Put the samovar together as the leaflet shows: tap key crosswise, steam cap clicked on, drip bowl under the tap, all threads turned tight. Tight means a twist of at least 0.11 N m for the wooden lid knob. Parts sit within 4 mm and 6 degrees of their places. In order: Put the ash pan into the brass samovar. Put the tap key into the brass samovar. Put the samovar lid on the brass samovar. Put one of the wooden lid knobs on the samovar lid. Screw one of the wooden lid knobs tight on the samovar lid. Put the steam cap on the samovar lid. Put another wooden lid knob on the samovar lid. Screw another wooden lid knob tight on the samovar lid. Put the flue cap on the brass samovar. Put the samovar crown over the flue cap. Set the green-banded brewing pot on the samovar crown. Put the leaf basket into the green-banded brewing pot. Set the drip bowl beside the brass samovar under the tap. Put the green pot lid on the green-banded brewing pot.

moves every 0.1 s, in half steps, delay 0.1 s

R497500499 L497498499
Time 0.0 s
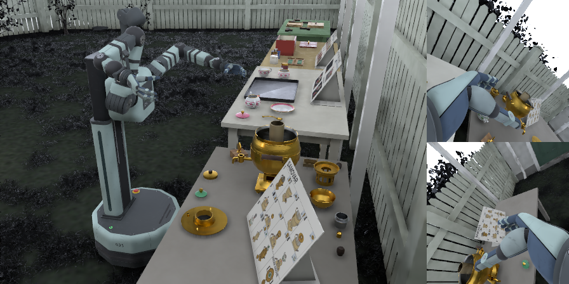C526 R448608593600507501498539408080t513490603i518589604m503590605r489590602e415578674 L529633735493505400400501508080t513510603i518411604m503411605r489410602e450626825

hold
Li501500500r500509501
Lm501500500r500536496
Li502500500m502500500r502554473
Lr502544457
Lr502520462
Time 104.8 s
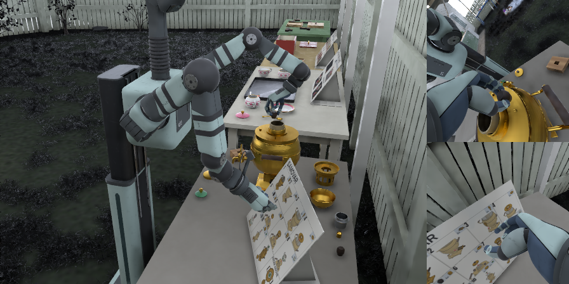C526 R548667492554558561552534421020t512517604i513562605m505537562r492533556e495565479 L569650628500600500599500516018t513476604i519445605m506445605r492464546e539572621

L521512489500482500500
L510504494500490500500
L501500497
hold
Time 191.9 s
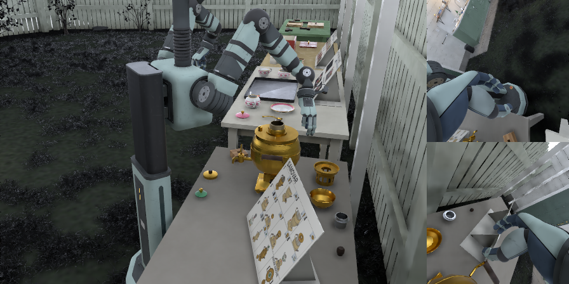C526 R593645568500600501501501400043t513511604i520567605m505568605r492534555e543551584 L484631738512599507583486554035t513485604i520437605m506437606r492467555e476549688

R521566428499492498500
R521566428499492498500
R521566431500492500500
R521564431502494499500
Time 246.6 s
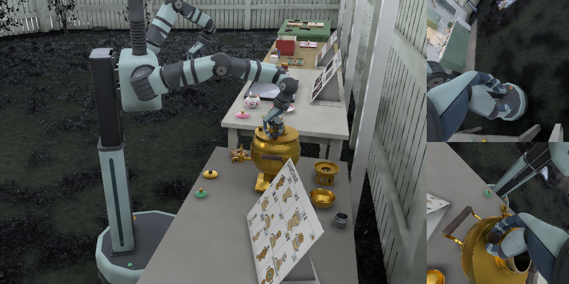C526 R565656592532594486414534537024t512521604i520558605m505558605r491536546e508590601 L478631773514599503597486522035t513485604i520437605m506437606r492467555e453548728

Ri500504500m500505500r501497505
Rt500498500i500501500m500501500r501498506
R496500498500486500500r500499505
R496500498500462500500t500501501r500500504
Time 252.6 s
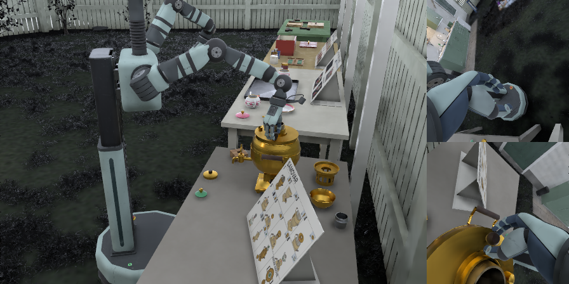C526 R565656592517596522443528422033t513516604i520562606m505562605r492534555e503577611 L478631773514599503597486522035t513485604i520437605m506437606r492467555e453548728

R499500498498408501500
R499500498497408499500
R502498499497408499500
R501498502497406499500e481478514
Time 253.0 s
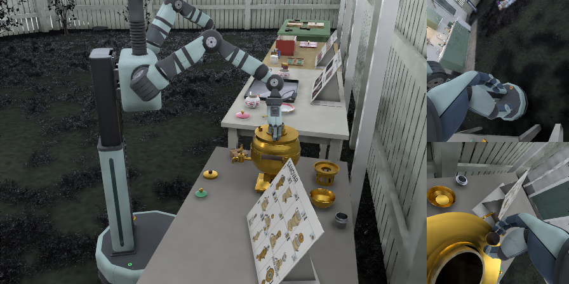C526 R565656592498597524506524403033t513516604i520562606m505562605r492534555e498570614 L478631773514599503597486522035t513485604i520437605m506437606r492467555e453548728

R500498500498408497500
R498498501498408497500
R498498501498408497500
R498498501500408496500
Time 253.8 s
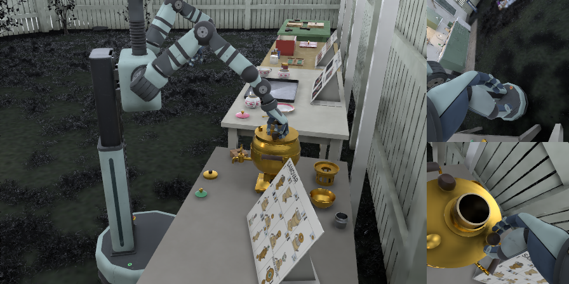C526 R565656593483599502598517490033t513516604i520562606m505562605r492534555e493562608 L478631773514599503597486522035t513485604i520437605m506437606r492467555e453549728

R497498499502424496500
R497498499502442496500
R497498499502468499500
hold
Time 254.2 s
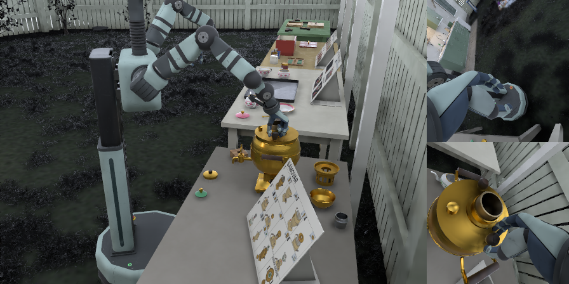C526 R565656593488599494589514544033t513516604i520562606m505562605r492534555e495565598 L478631773514599503597486522035t513485604i520437605m506437606r492467555e453549728

hold
hold
hold
R497500499t500503500i500495499m500497500
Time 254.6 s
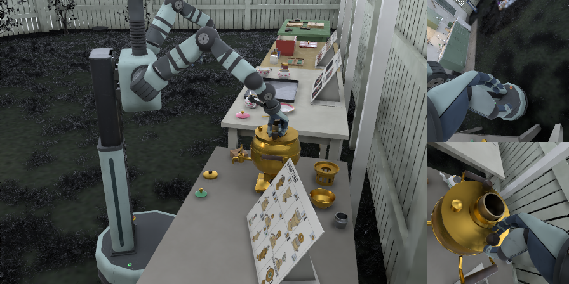C526 R565656593488599493587514548033t513516604i520562606m505562605r492534555e496566597 L478631773514599503597486522035t513485604i520437605m506437606r492467555e453549728

Rt500506500i500494499m500495500
Rt500509500i500495500
Rt500504500i500496500m500495500
Rt500498500i500496500m500495500
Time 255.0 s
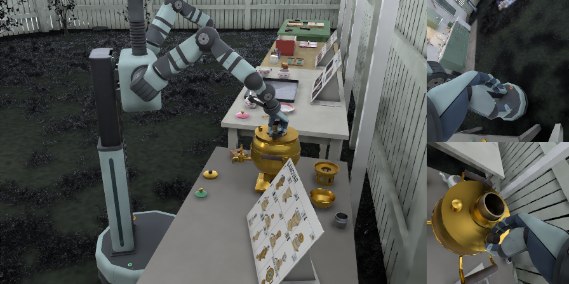C526 R565656593488599493587514548022t513522605i520556605m505557605r492534555e496566597 L478631773514599503597486522035t513485604i520437605m506437606r492467555e453549728

Rt500501500i499500500m500499500
R497498499t501515496i499495498m500495497r500500499
Rt503528490i498489496m499490495r500500498
Rt504534484i498484494m499485493r500500497
Rt504532485
Ri497483494m500484493r500500498
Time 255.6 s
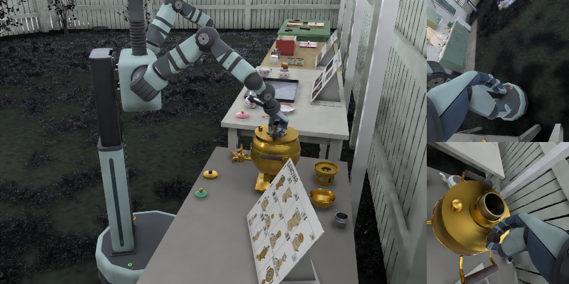C526 R565656593488599493587514548018t512524604i520555605m505556605r492534553e496566597 L478631773514599503597486522035t513485604i520437605m506437606r492467555e453549728

Rr500500498
R498498501500510500500r500500498
R497498499500526500500t504530486i498484494r500500498
R497498499497546499500t504529487i498485495m499485494r500500498
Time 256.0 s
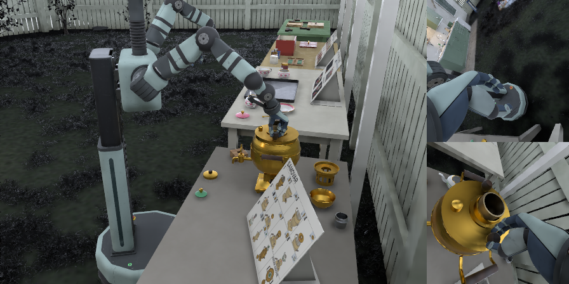C526 R565656593488599494588514545018t512525604i520555605m505556605r492534551e496565598 L478631773514599503597486522035t513485604i520437605m506437606r492467555e453549728

R499498498497564499500m499486494r500501498
R498498497497566499500t504528488i497486495
R498500497498556501500t503527489m500487495r500501499
R498500497498538501500t503526489i498487496r500501499
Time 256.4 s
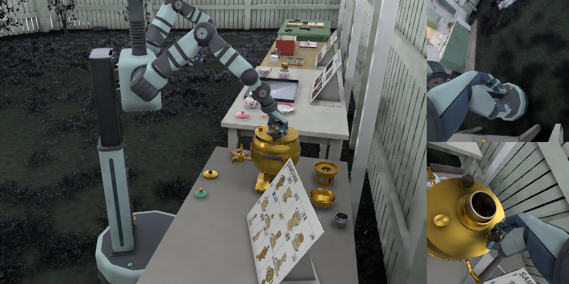C526 R565656593487599499599514506018t512525604i520554605m504556605r492534548e493562605 L477631773514599503597486522035t513485604i520437605m506437606r492467555e453549728

hold
R498500497500504500500t503525490r500501499
hold
Rm500488495
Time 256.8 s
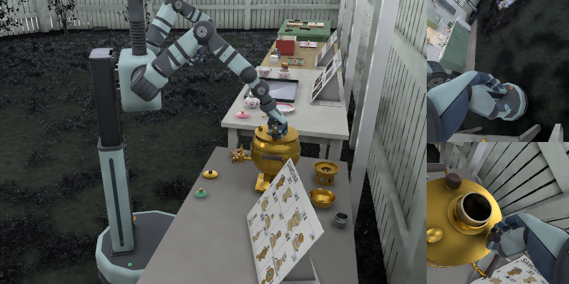C526 R565656593486599501598514489018t512525604i521554605m505556605r492536547e493562608 L478631773514599503597486522035t513485604i520437605m506437606r492467555e453549728

R498500497500508500500
R498498497500522500500t503524491i497488496e503506520
R498498497498534501500
R498498497498538501500
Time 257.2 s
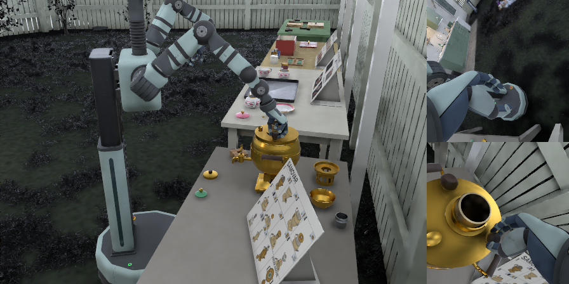C526 R565656593487599503597514482018t513524604i521554605m505556605r492536547e492562610 L478631773514599503597486522035t513485604i520437605m506437606r492467555e453549728

R498498497500530500500
hold
hold
hold
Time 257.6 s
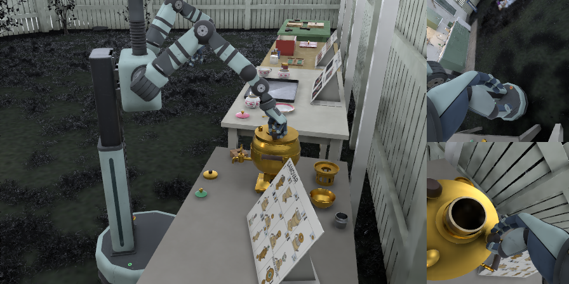C526 R565656593487599505592514463018t511524604i521554605m505556605r492536547e492562614 L478631773514599503597486522035t513485604i520437605m506437606r492467555e453549728

Rt502513496i499494498m500494498
Rt500501500i500500501m500499500
Rt500499500i500501500m500501500
hold
Rt500500499i500501499m500501499
Rt500500499m500501500
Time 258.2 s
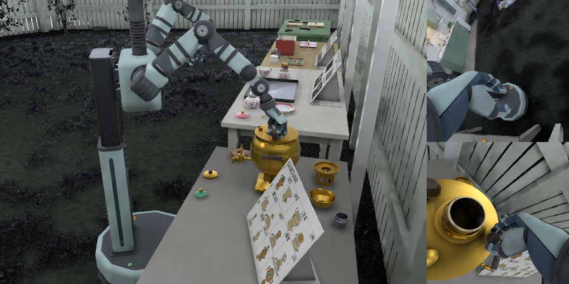C526 R565656592487599505592514463023t511521604i521556605m505557605r492536547e492562613 L478631773514599503597486522035t513485604i520437605m506437606r492467555e453549728

Rt500496500i500505500m500505500
Rt501493500i499507500m500505500r500499504
Rt501495500i499505500m500504500
Rt501498500i499502500m500501500r500499504
R497500499500486500500r500499505
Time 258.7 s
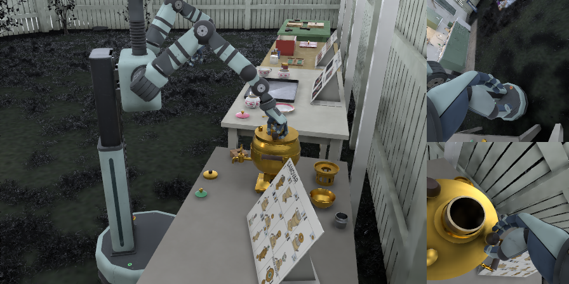C526 R565656592487599505592514463033t512516604i520562605m505562605r492535550e492562613 L478631773514599503597486522035t513485604i520437605m506437606r492467555e453549728

R497500499500462500500
R498498501502432499500
R498498501503406501500
R498498501503402501500r500500501
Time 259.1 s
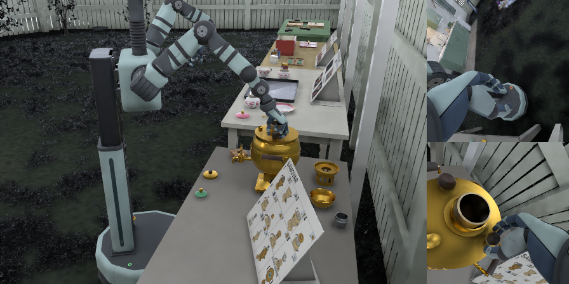C526 R565656593486599501598514489033t512516604i520562605m505562605r492534555e493562609 L478631773514599503597486522035t513485604i520437605m506437606r492467555e453549728

R497498499502418499500
R497498499502446499500
R497498502500476500500
hold
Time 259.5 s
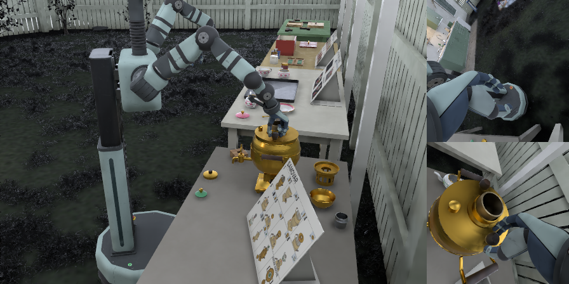C526 R565656592488599493587514548033t512516604i520562605m505562605r492534555e496566598 L478631772514599503597486522035t513485604i520437605m506437606r492467555e453549728

R497498499500500500500
hold
hold
hold
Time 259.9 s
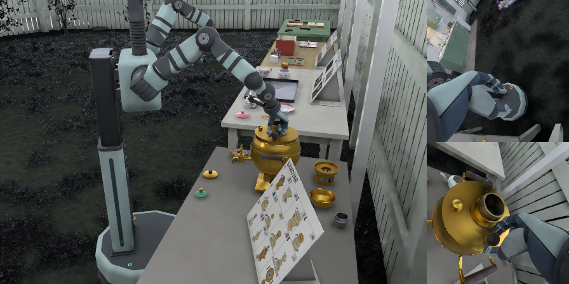C526 R565656593488599493586514548033t512516604i520562605m505562605r492534555e496566598 L478631773514599503597486522035t513485604i520437605m506437606r492467555e453549728

Rt500501500i500499500
R499500498t500504500i500496500m500496500
Rt500508500i500492500m500492500
Rt500502500i500500501m500498500
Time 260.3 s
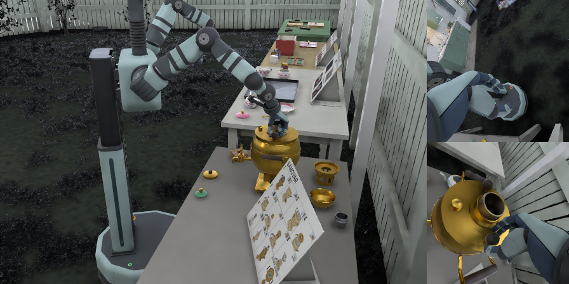C526 R565656592488599493586514548029t513518604i520560605m505560605r492534555e496566597 L478631773514599503597486522035t513485604i520437605m506437606r492467555e453549728

Rt501509498i500497499m500497499r500500499
R498498501500502500500t502520494i499491497m500492497r500500497
R498498501500514500500t504531487i498483494m499486494
R498498501500528500500t504530487i498484495m499486494
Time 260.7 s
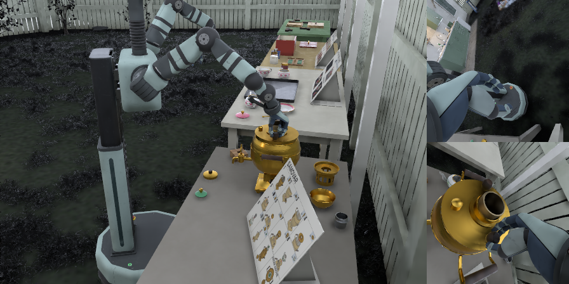C526 R565656592488599493587514547019t513524603i520557605m505556604r492534554e496566597 L478631773514599503597486522035t513485604i520437605m506437606r492467555e453549728

R497498499500544500500t504530486i498484495m500485494r500500498
R497498499499552498500r500500498
R499498498497548499500i497484495r500500498
R499498498498536501500t508530486r500500498
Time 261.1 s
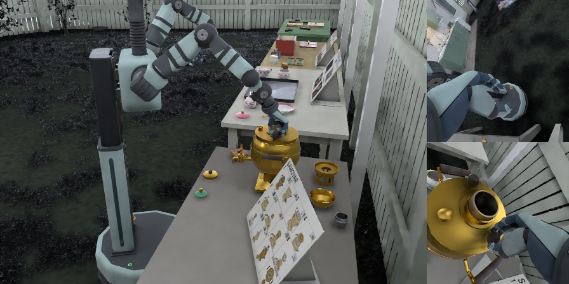C526 R565656592487599498598514517017t509525603i521555605m506556604r492534551e494563602 L478631773514599503597486522035t513485604i520437605m506437606r492467555e453549728

R499498498500520500500
Rt511529487i496486495r500500498
Rt511528487i497487495m498486494r500501498
Rt511527488i497488496m498487495
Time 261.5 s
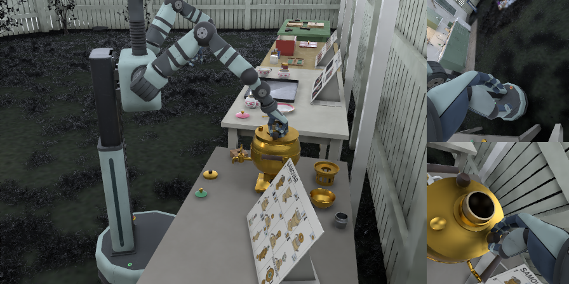C526 R565656593486599500599514504017t508525603i521554605m506556604r492534549e493562605 L478631773514599503597486522035t513485604i520437605m506437606r492467555e453549728

Rt508521493i498491497m499490497
Rt503507498i499497499m501497499r500499500
Rt499500500i499500500m501501500r500499501
Rt499500500m501501500
Rt499500500i500501500m501501500
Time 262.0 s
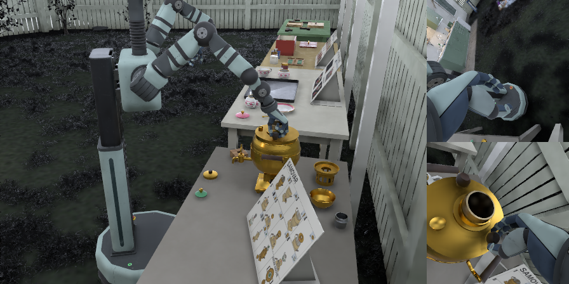C526 R565656593486599500599514504020t509523604i521556605m505556604r492534548e493562605 L478631773514599503597486522035t513485604i520437605m506437606r492467555e453549728

Rt500500499m501501500
Rt500498500i500503500m501504500
Rt502493500i500506500m500507500r500500502
Rt503494501i499506500r500500504
Rt503496501i499503500m499503501r500500505
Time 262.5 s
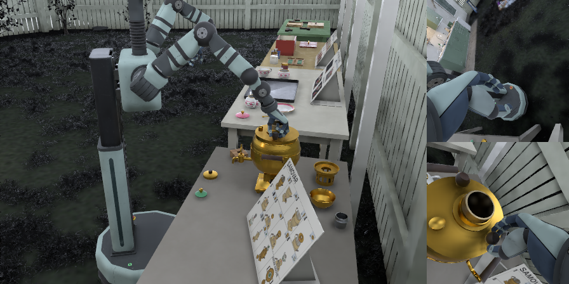C526 R565656592486599499599514504027t508520604i521560605m506560604r492534549e493562605 L478631773514599503597486522035t513485604i520437605m506437606r492467555e453549728

R497498499500498500500t503499500i499500500m499500501r500500504
R497498499500488500500t502500500m500498501r500500503
R500498500500472500500
R500500500500456500500m500499500
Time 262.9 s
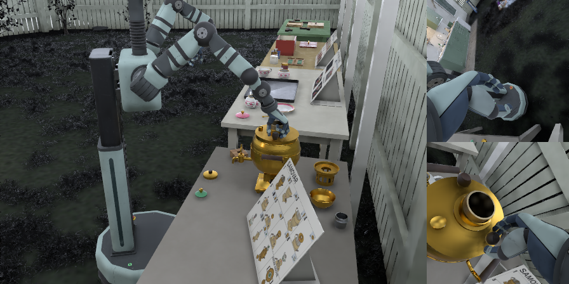C526 R565656593486599499599514508033t512516604i520562605m505563605r492534554e493562605 L478631773514599503597486522035t513485604i520437605m506437606r492467555e453549728

R500500500502446499500
R498498501502452499500
R498496501500464500500
R498498501501480502500
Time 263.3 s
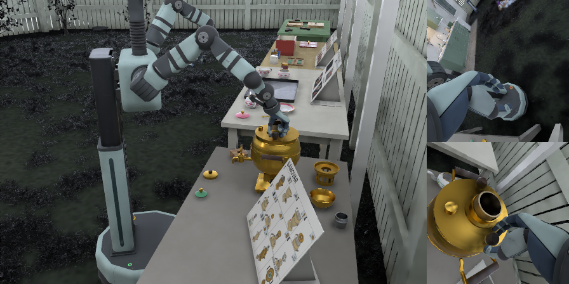C526 R566656593488599494590513541033t512516604i520562605m505562605r492534555e495565599 L478631773514599503597486522035t513485604i520437605m506437606r492467555e453549728

hold
hold
hold
Rt500501500i500499500m500498500
Rt500505500i500495500m500495500
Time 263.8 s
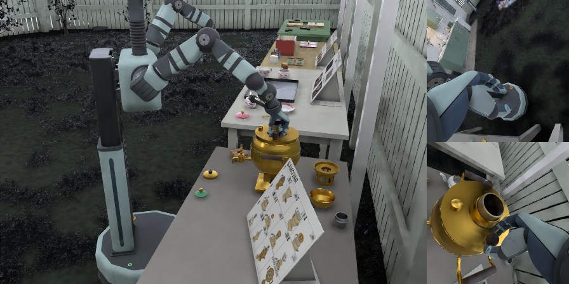C526 R566656593488599493586514549033t512516604i520562605m505562605r492534555e496566597 L478631773514599503597486522035t513485604i520437605m506437606r492467555e453549728

Rm500495500
Rt500504500i500495500m500495500
Rt500499500i500495500m500495500
Ri500495500
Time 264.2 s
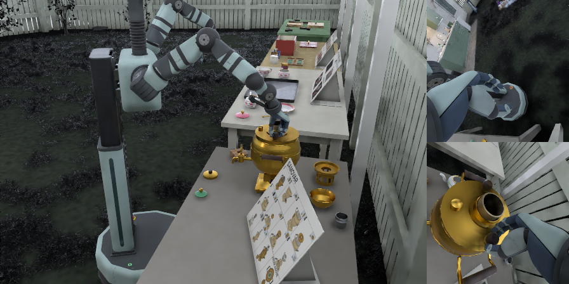C526 R566656593488599493586514549024t512520605i520557605m505556605r492534555e496566597 L478631773514599503597486522035t513485604i520437605m506437606r492467555e453549728

Rt501512497i499496499m500495498r500500499
Rt502522494i499492497m500492496r500500497
Rt503526491i498491496m499490495
Ri498490496
R498498501499502498500t503525491i498487496m499488495r500500498
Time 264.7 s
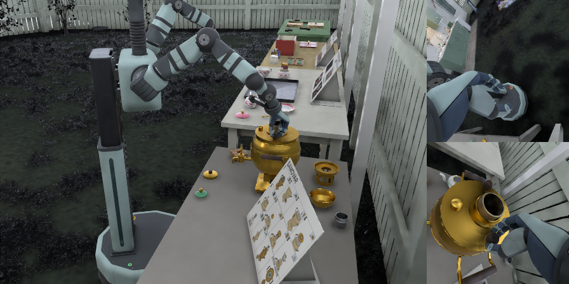C526 R566656593488599493586514549019t512522604i520554605m505554605r492534553e496566597 L478631773514599503597486522035t513485604i520437605m506437606r492467555e453549728

R498498501499512498500t503526490m500487494r500500498
R497498499500528500500t504529488i498484495m500486494r500500498
R497498499498544501500t505532486i497484494m500485493r500500498
R497498499498552501500t506531487r500500498
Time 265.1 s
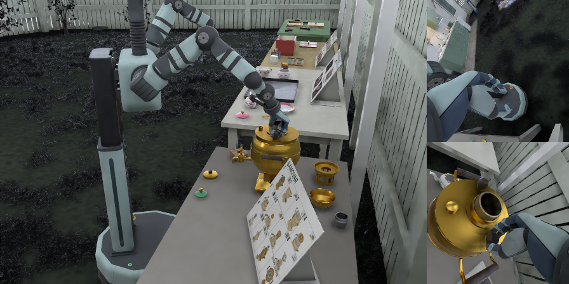C526 R566656593487599495592514536018t510523604i520554605m505553605r492534550e495565599 L478631773514599503597486522035t513485604i520437605m506437606r492467555e453549728

R498498497497548499500t508529488i498486495m500486494r500500498
R498498497499538498500t509527490i499489496m499487495r500501498
R500498496500520500500t510525491i499491497m499488495
Rt511522493i498493497m499490496
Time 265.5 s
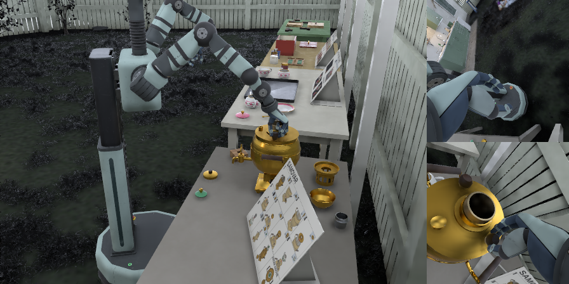C526 R565656593486599499599514505017t508522604i521552605m505553605r492535548e493562605 L477631773514599503597486522035t513485604i520437605m506437606r492467555e453549728

R499500498500502500500t510520494i498493498m500492497r500501499
Rt509518495i498493498m500493497
Rm500495498
R497500502498502501500t507517495i498491497m500496498
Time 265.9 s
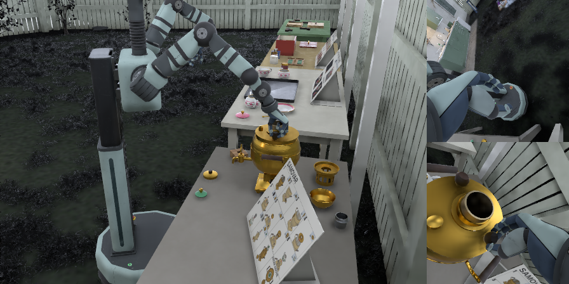C526 R566656592487599500599513504018t511522604i520554605m505551604r492536547e493562605 L478631773514599503597486522035t513485604i520437605m506437606r492467555e453549728

R497500502498516501500t507519494i498490497m500495498
R497498502500530500500t507521493i498489496m500494497
R497498502500536500500t507523492i498488496m500493497
R498498504500534500500t508524491i498487495
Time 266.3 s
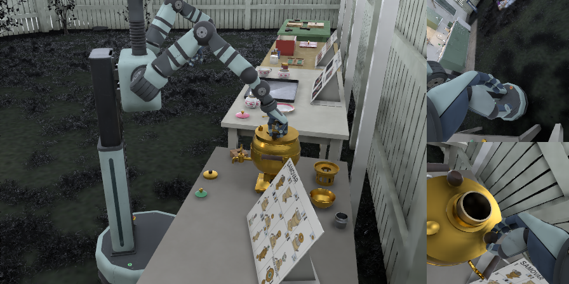C526 R565656592486599502598514487017t510523604i520554605m505550604r492536547e493562608 L478631773514599503597486522035t513485604i520437605m506437606r492467555e453549728

R498498504500522500500
hold
R500498504500502500500t510523492
hold
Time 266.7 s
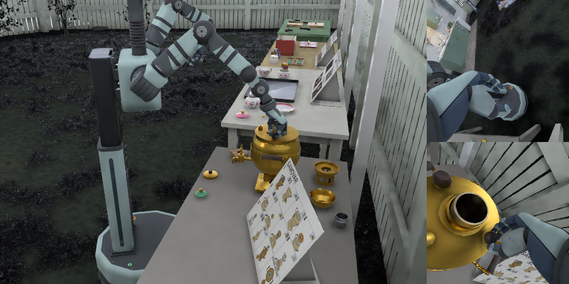C526 R565656592487599503596514477015t510524604i521554605m505549603r492536547e492562610 L478631772514599503597486522035t513485604i520437605m506437606r492467555e454549728

Rt508517495i498491497m499497499
Rt503506499i499497500m500499500
Rt500499500i500501500m500501500
hold
R499498506t501500500i500501500m500501500
Rt501500500i500501500m500501500
